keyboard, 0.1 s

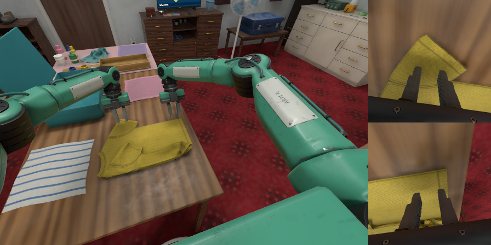R -42 526 554, 14 88 -44, 95 0 31, 26. L -295 529 533, 7 97 -23, 95 1 30, 26. Base. Head -18 46. Camera 570, 0 72 69, 100 0 0

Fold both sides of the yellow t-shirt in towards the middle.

R> f1 L> a1 f2 w4
